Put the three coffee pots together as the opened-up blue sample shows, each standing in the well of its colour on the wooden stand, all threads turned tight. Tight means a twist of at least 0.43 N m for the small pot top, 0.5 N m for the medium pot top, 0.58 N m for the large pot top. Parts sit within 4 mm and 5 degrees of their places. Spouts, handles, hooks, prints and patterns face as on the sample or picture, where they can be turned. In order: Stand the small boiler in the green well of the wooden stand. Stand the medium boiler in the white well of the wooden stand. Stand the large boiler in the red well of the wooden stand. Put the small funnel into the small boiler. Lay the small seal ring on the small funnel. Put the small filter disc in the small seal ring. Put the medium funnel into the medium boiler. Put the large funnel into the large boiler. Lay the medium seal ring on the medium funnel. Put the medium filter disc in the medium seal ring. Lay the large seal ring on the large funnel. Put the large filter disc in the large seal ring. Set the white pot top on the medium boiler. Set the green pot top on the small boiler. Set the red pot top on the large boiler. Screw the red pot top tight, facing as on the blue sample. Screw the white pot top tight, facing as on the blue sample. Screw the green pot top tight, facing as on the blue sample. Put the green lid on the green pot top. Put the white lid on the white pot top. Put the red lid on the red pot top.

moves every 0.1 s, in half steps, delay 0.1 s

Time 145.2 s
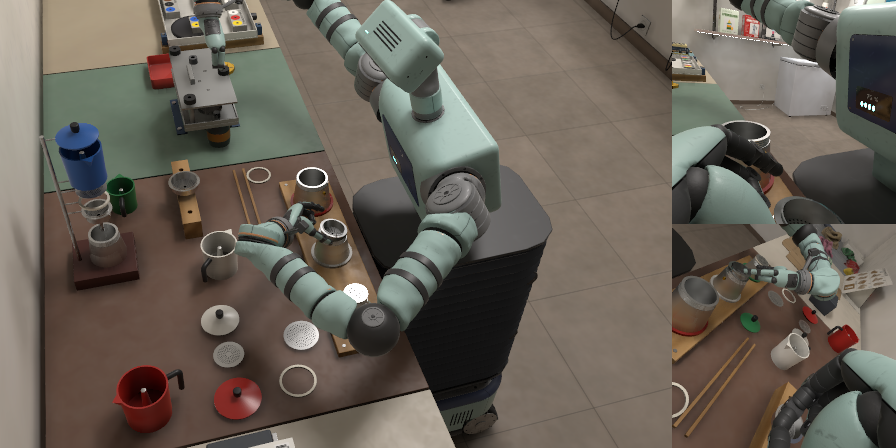C545 R443733604500600500520500402000t514533590i516542591m505536558e493712663 L506768513578559522519511402053t513505604i512416605m505463562e529749432

L507482502500518532500
L511484502500518532500
L512486504500516532500
L512488504501516532500
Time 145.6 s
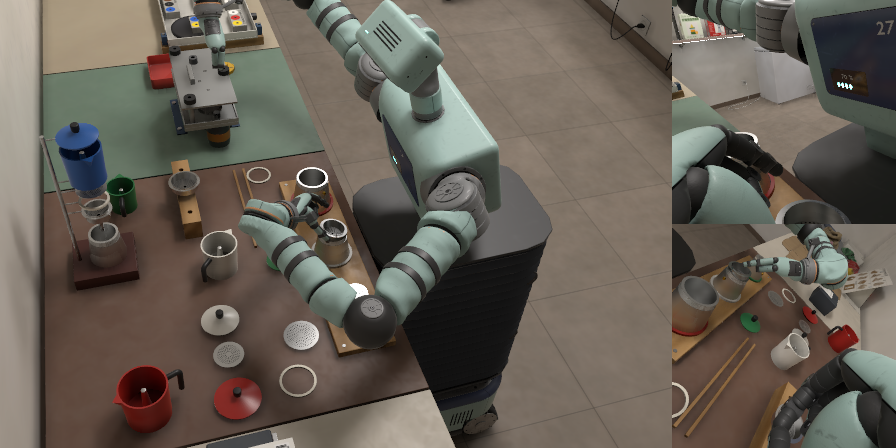C545 R443733604500600500520500402000t514533590i516542591m505536558e493712663 L507765513563577512502514401053t513505604i512416605m505463562e527744432

L514488503501516532500
L514490503500516532500
L513492506500518532500
L513492506499518530500
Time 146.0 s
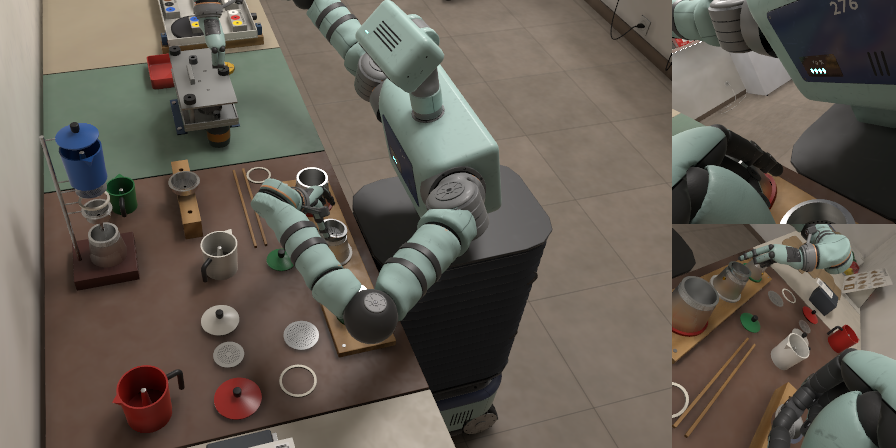C545 R443733604500600500520500402000t514533590i516542591m505536558e493712663 L508764514543590506486513402053t513505604i512416605m505463562e527740432

L514492503499516530500
L513492501500516532500
L511494502500516532500
L511494502500518532500
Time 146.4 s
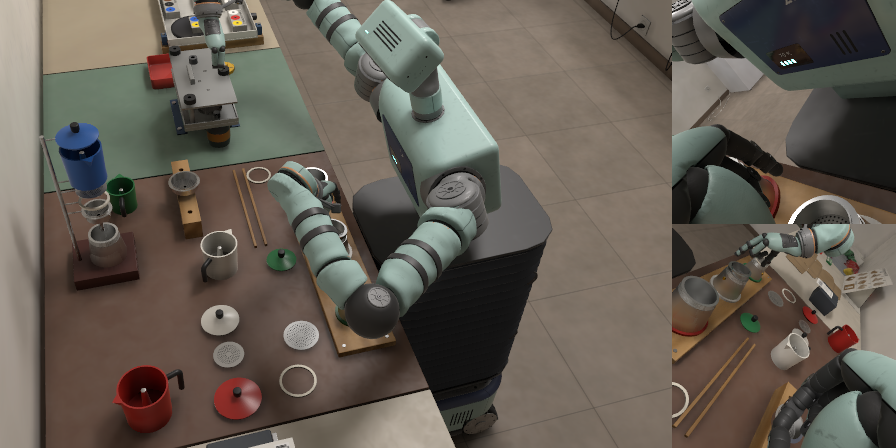C545 R443733604500600500520500402000t514533590i516542591m505536558e493712663 L510763515520598501471507404053t513505604i512416605m505463562e527736431

L511494502500518532500
L510496503500512523500
L506496500500506511500
L504498499
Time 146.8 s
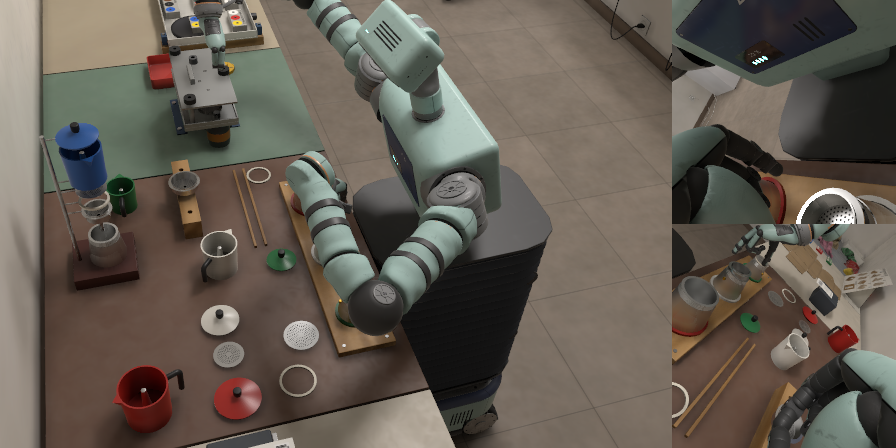C545 R443733604500600500520500402000t514533590i516542591m505536558e493712663 L511763516500600499460500408053t513505604i512416605m505463562e528733431

hold
hold
L501504515
L498510529
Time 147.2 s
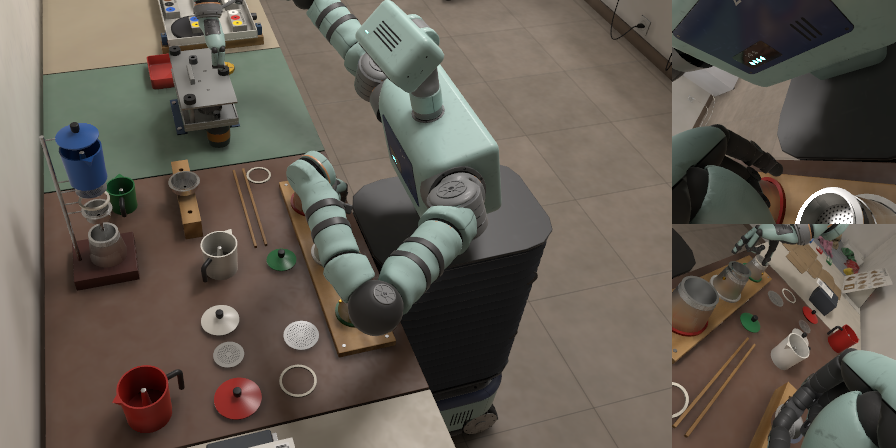C545 R443733603500600500520500402000t514533590i516542591m505536558e493712663 L511763516500600499460499408053t513505604i512416605m505463562e528733431

L495516536
L496520536
L498520522
L501516508
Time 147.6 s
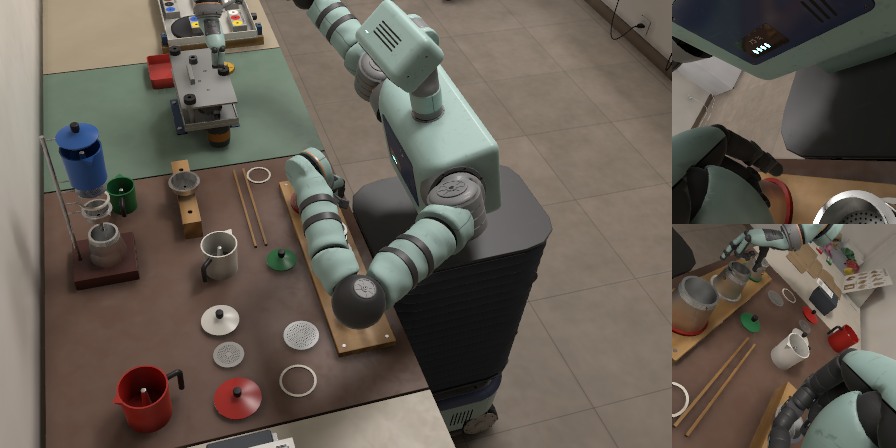C545 R443733604500600500520500402000t514533590i516542591m505536558e493712663 L510768523500600499460499408053t513505604i512416605m505463562e522736436

L503508503
hold
hold
hold
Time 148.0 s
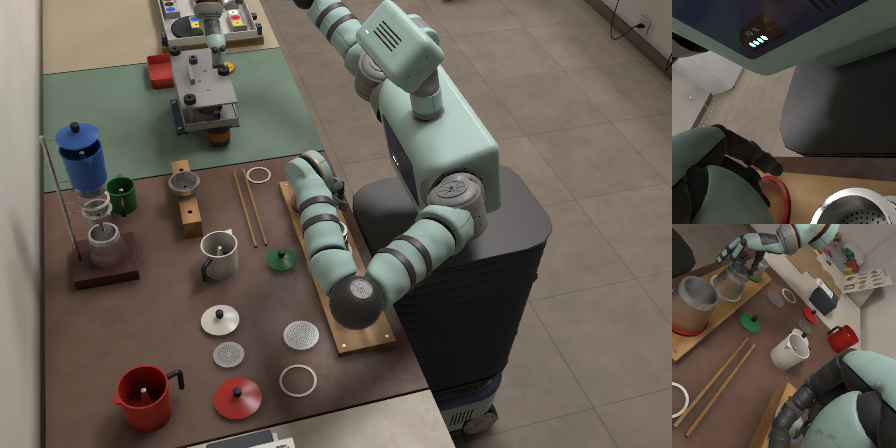C545 R443733604500600500520500402000t514533590i516542591m505536558e493712663 L510770524500600499460499408053t513505604i512416605m505463562e521737437

L501500497
L501504497
L504508499
L504508499
L502506499
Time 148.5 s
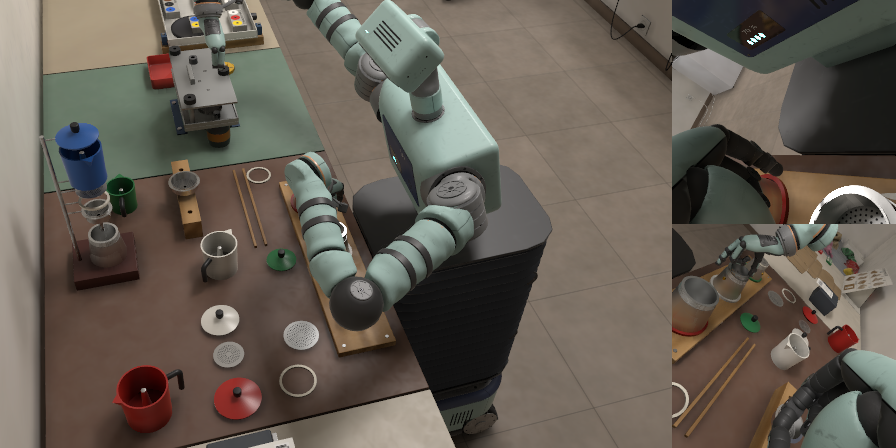C545 R443733604500600500520500402000t514533590i516542591m505536558e493712663 L510771524500600499460499408053t513505604i512416605m505463562e521738436

L502506499
L502504499
L502502499
L504502499
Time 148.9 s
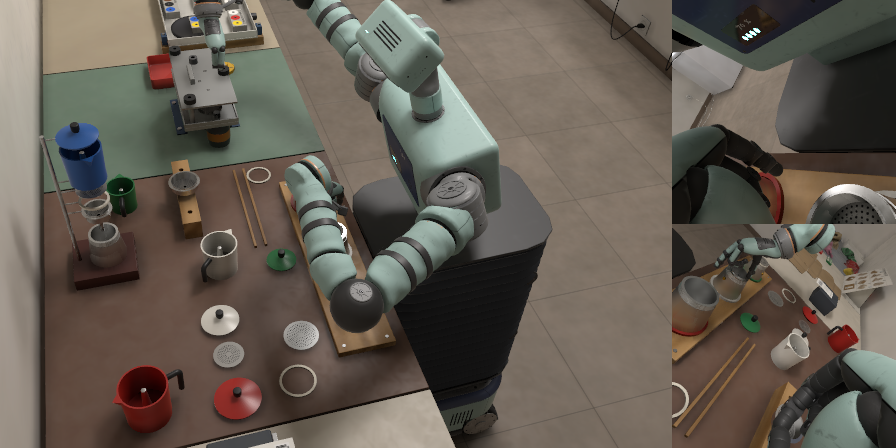C545 R443733604500600500520500402000t514533590i516542591m505536558e493712663 L510773524500600499460499408053t513505604i512416605m505463562e521739436

hold
Lt500499500
hold
hold
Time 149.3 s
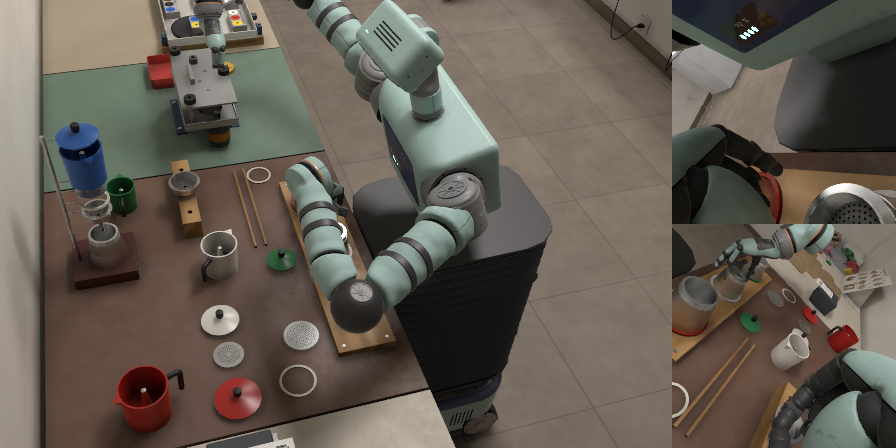C545 R443733604500600500520500402000t514533590i516542591m505536558e493712663 L510773524500600499460499408053t513506604i512416605m505463562e521739436

hold
L503498501
L502490499
L502476495
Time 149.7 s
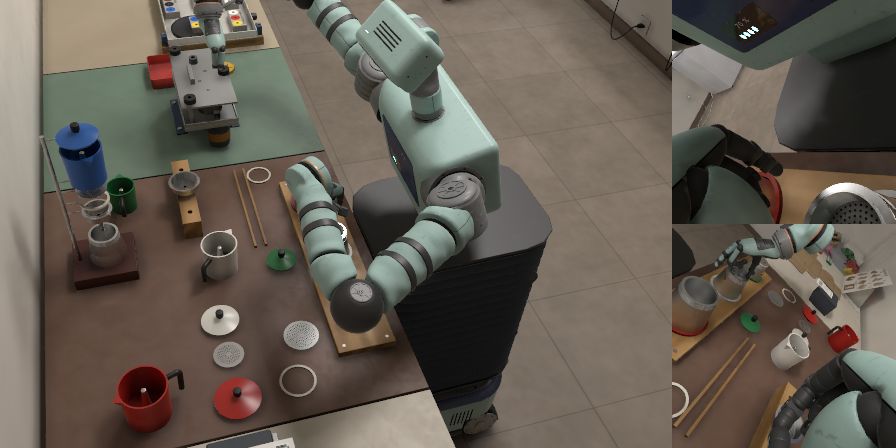C545 R443733604500600500520500402000t514533590i516542591m505536558e493712663 L510773524500600499460499408053t512505604i512416605m505463562e521739436

L505466485
L509464473
L511468466
L508476465
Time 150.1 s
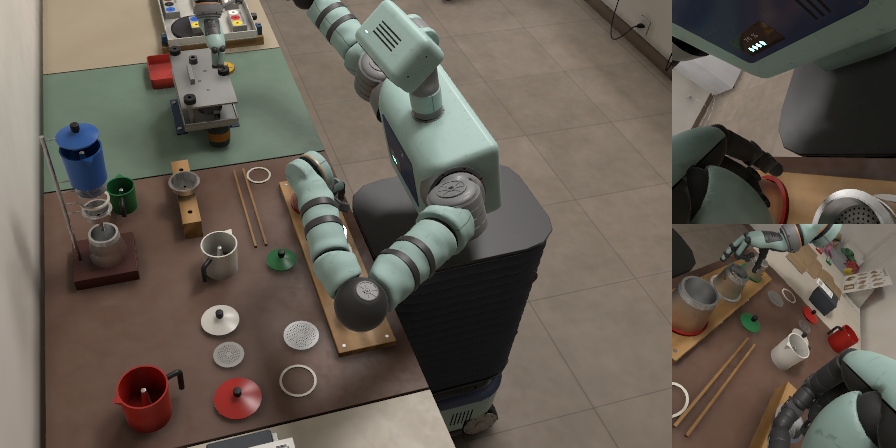C545 R443733604500600500520500402000t514533590i516542591m505536558e493712663 L510767521500600499460499408053t513505604i512416605m505463562e524736434

L507486474
L504494488
hold
hold
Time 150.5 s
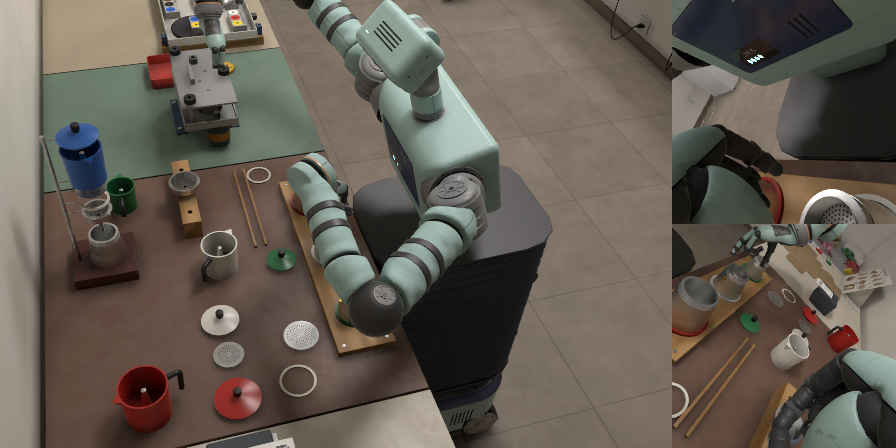C545 R443733603500600500520500402000t514533590i516542591m505536558e493712663 L511764515500600500460499408053t513505604i512416605m505463562e528734431

hold
R498506484t500499501i500501501 L497488480500488500500
R491518465500502500500t499488506i498514506m500500502 L491480459500478500500
R487528449500504500500t498474509i497527508 L487474439500476500500
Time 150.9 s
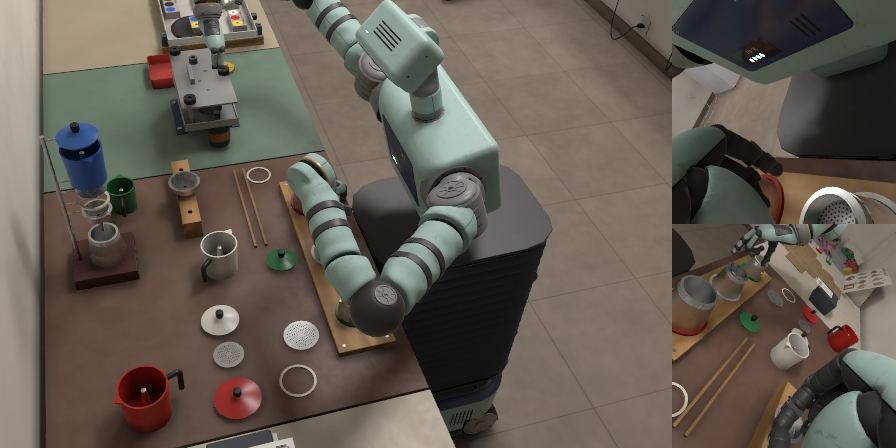C545 R442734602500600500520500402000t514533590i516542591m505536558e492713663 L510763514500600499463499407052t513505604i512416605m505463562e530733429

R483536438t499472507i497531506 L481466424500474500500
R477542428501504502500i498522503m500500503 L478460414500474500500
R474548422t500490500m500500503 L475458407500476500500
R476550419500504500500 L474456403500476500500
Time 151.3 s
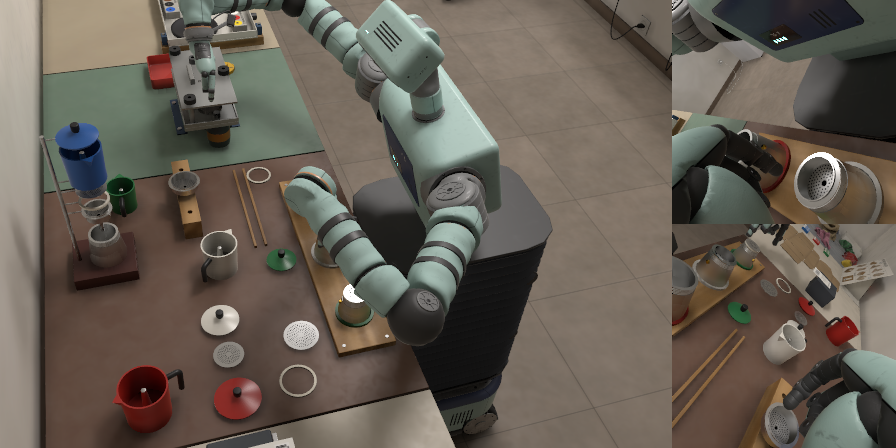C545 R437742589500600500517500401037t513506599i513573599m505536560e485715657 L506756498500600500482500402052t513505604i512416605m505463562e546728423

R473550418 L474456403498474501500
R473550418498504501500 L474456405498474501500
R474550420499504503500 L474456405500474500500
R477544428499504503500 L474456403498476501500
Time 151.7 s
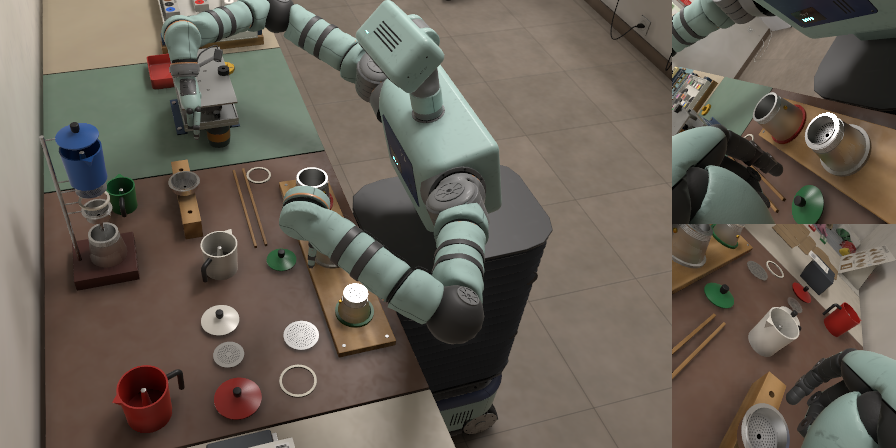C545 R431754571501600500515500401042t513502598i512576600m505536562e474721646 L499747476500600500502500400052t513505604i512416605m505463562e559722420

R478540438 L474456405497476499500
R484534453499504503500 L475460413497474499500
R490528468 L477464423498474501500
R496514484 L483470440498474501500
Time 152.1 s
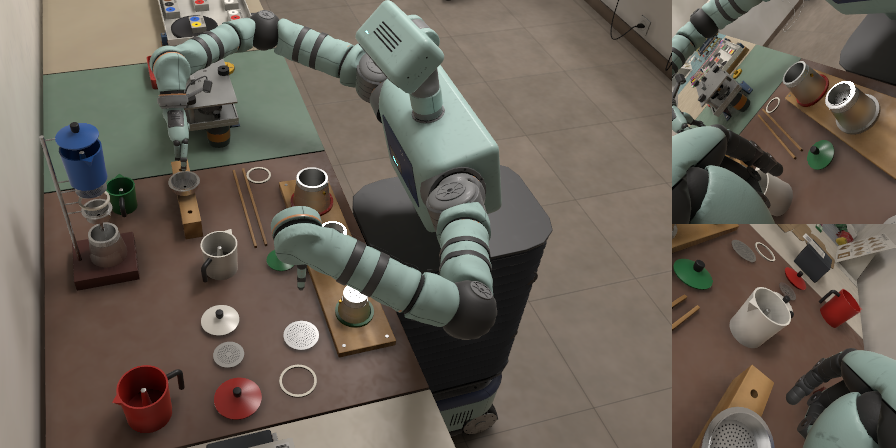C545 R426764557500600500512500401042t513502598i512576600m505536562e467726635 L493738455500600500521500402052t513505604i512416605m505463562e563719420

R499502498500502500500 L487476456498476501500
L493486477498486501500
hold
hold
